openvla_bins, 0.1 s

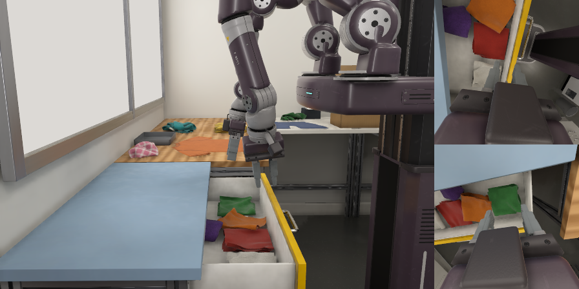R 49 34 1237, -17 97 20, 1 -20 98, 60. L 125 91 936, 13 89 45, 99 -13 -1, 30. Base. Camera 1136, -1 -98 -19

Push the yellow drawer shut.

127 126 132 126 127 129 164 138 133 136 123 129 126 81 128 128 128
